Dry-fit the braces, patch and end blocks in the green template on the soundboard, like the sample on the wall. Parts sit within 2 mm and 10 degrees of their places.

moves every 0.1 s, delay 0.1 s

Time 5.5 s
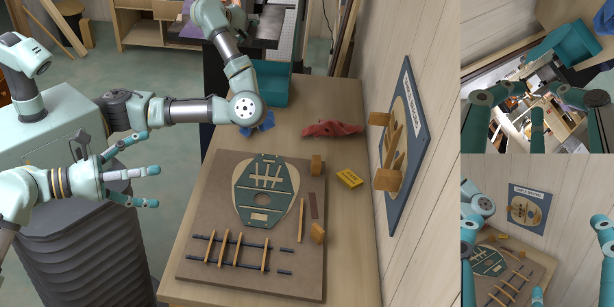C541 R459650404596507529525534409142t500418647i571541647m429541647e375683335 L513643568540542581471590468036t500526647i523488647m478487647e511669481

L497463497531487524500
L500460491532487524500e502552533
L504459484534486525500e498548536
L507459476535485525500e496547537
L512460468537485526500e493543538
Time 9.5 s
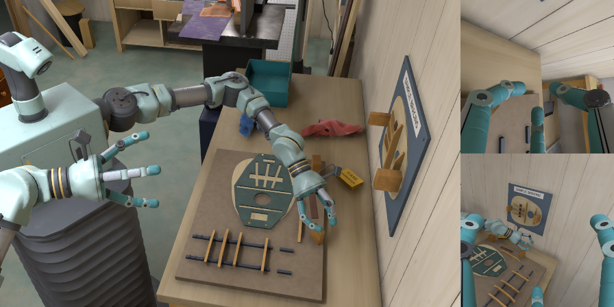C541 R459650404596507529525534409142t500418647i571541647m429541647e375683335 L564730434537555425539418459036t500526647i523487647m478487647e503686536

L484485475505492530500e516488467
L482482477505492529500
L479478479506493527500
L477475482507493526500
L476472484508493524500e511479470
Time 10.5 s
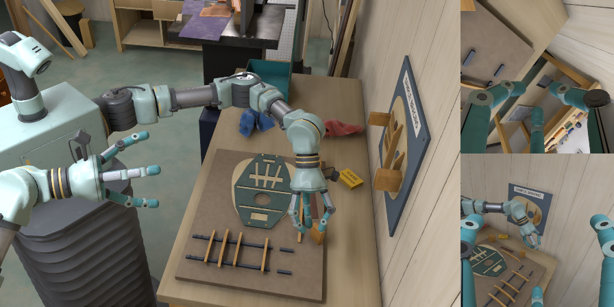C541 R459650404596507529525534409142t500418647i571541647m429541647e375683335 L549715424504584445587471461036t500526647i523487647m478487647e511673517

L503502537519493505500
L507506543520493504500
L508507545519492503500
L507506544518492502500
L506504541517492502500
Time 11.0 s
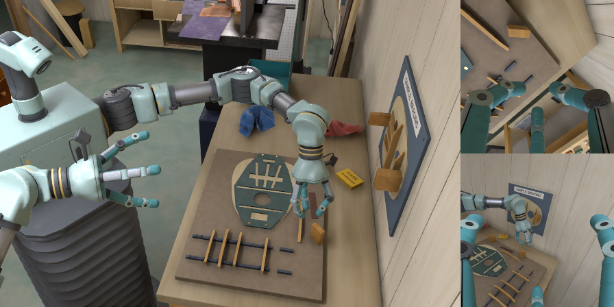C541 R459650404596507529525534409142t500418647i571541647m429541647e375683335 L552718440503595469593486465036t500526647i523487647m478487647e510668517

L504502539516492502500
L503501536514493502500
L502499533513493502500
L502499529511493502500
L501498526510493502500
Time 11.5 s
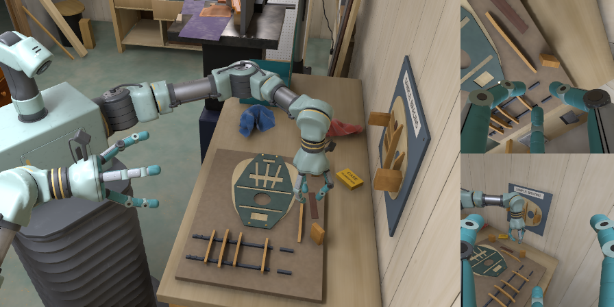C541 R459650404596507529525534409142t500418647i571541647m429541647e375683335 L554719455502599488596495473036t500526647i523487647m478487647e509665519

L500498522508494502500
L499497519507495502500e500500498
L499497516506496501500
L499497513505497501500
L499498510504497501500
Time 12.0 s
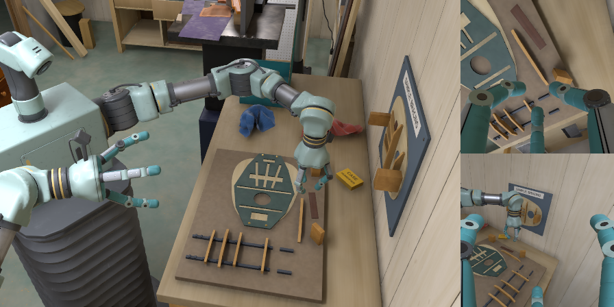C541 R459650404596507529525534409142t500418647i571541647m429541647e375683335 L555718464500600498598499480036t500526647i523487647m478487647e509664519

L498498507
hold
hold
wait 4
L497496500
hold
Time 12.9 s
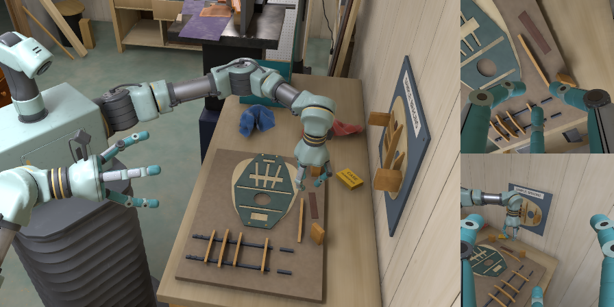C541 R459650404596507529525534409142t500418647i571541647m429541647e375683335 L555718465500600500598500481036t500526647i523487647m478487647e509664520

hold
hold
hold
L498503500
L498509500
L498518500
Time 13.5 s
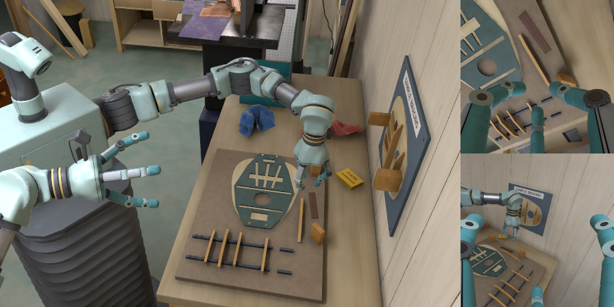C541 R459650404596507529525534409142t500418647i571541647m429541647e375683335 L554719465500600500598500481036t500526647i523487647m478487647e509664520

L498526500
L498535500
L498541500501500499500
L498542500
L498538500
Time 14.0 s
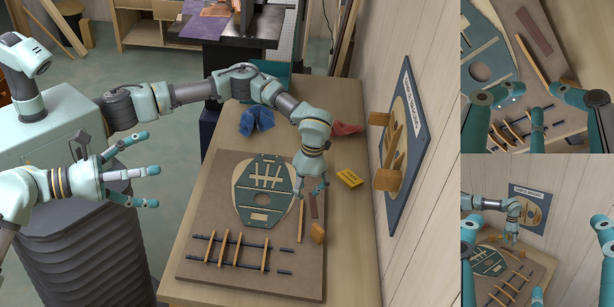C541 R459650404596507529525534409142t500418647i571541647m429541647e375683335 L554731465500600500598500481036t500526647i523487647m478487647e510671520

L498530500
L498521501
L498512501
hold
hold
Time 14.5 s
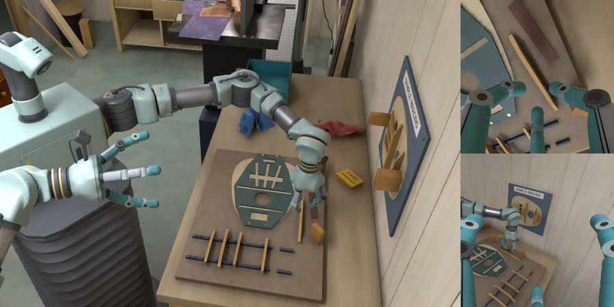C541 R459650404596507529525534409142t500418647i571541647m429541647e375683335 L554742465500600501598500481036t500526647i523487647m478487647e510675520

hold
hold
L497506500499500500500
L496515499
L495525499
L495529499
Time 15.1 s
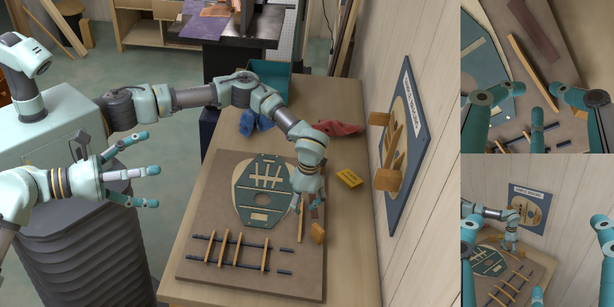C541 R459650404596507529525534409142t500418647i571541647m429541647e375683335 L554745465500600500598500481036t500526647i523487647m478487647e510677520

L496527500
L497521500
L498512500
hold
hold
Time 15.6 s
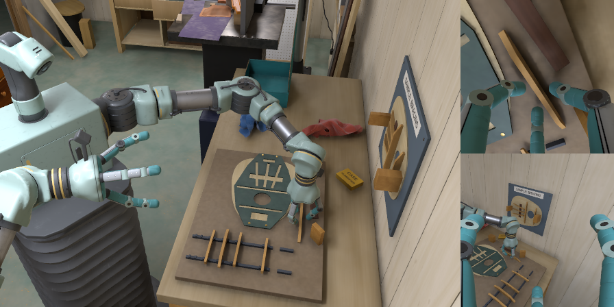C541 R459650404596507529525534409142t500418647i571541647m429541647e375683335 L553755465500600500598500481036t500526647i523487647m478487647e510680519

hold
hold
L499498500500500501500t500494500i495502500m505502500
hold
Lt500494500i495502500m505503500
Lt500494500i495503500m505503500
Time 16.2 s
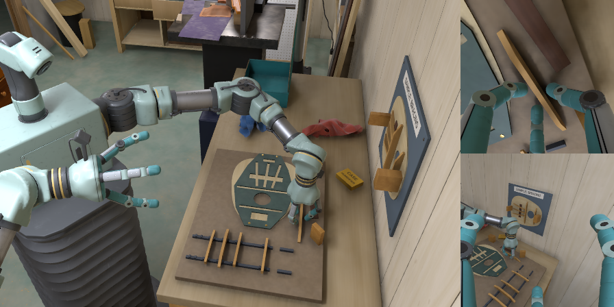C541 R459650404596507529525534409142t500418647i571541647m429541647e375683335 L553755465499600500598501481025t500520647i518489647m482490647e510680519

Lt500494500i495503500m505503500
Lt500494500i495503500m505503500
Lt500494500i495503500m505503500
Lt500494500i495503500m505503500
Lt500499499i495503499m501501499
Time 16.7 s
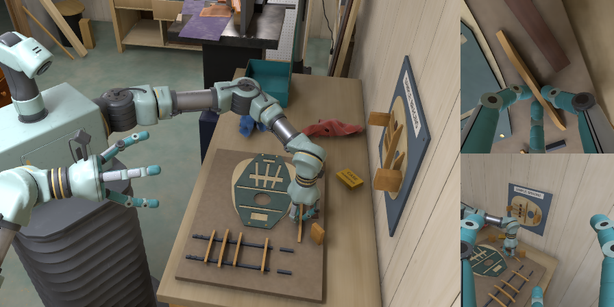C541 R459650404596507529525534409142t500418647i571541647m429541647e375683335 L553755465499600500598501481012t500514648i512492647m488492648e510680519

Li494504499
L498499500i494504499
Lt500495499i498502499m503502499
Lt500491497i496504497m507505497
Lt500488495i493506494m511507495
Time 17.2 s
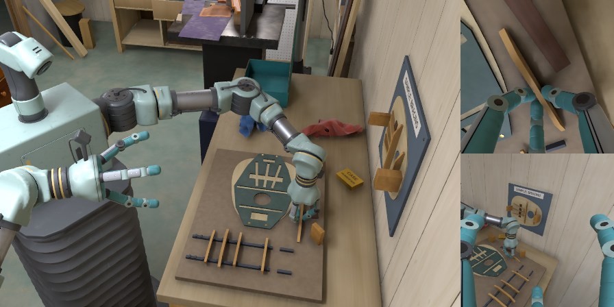C541 R459650404596507529525534409142t500418647i571541647m429541647e375683335 L553755465499600500598501481008t500514648i508493647m490493646e510680519

Li492508493m510508494
Lt500489494i493508494m506507495
Lt500490495i494508495m505507496
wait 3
Lt500489495i495509496m504508497
hold
hold
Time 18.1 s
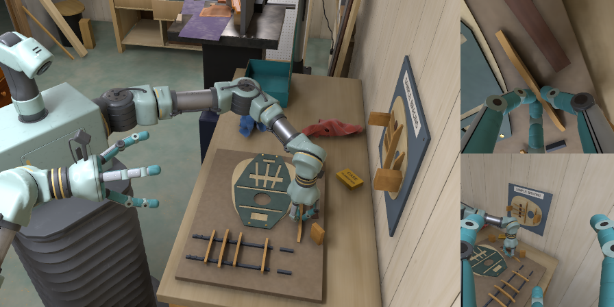C541 R459650404596507529525534409142t500418647i571541647m429541647e375683335 L553755465499600500598501481005t500513647i506494646m493494645e510680519

Li492507495m507506495
L498495500
L498490500
L496486503500498499500
L492485509500493499500
L487486514501486500500
L485488518501480500500
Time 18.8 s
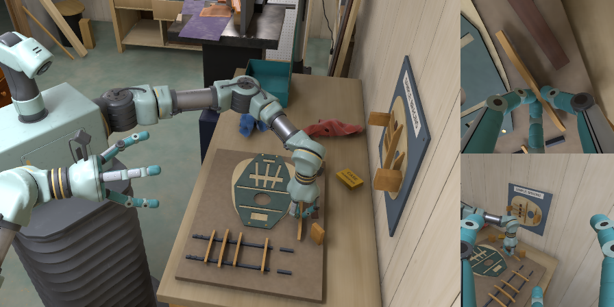C541 R459650404596507529525534409142t500418647i571541647m429541647e375683335 L552752466500600500599500485004t500513647i506494646m493494645e509679522

L483491519501474500500
L481493521501469499500
L480494521502465499500
L480495522502463499500
L480496522502462499500
